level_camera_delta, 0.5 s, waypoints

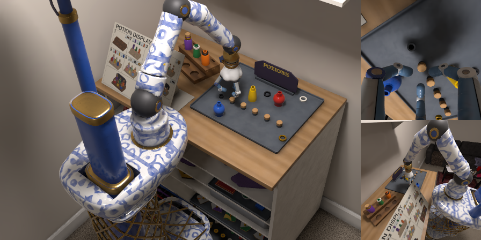R 124 1342 1486, 0 100 1, 99 0 -13, 36, tips 0 -26 132, 22 13 133, -23 13 132. Base. Camera 1409, -5 71 70, 100 7 0

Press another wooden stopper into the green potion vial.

R502522497501501499501t500500500i500500500m500500500 B500500500
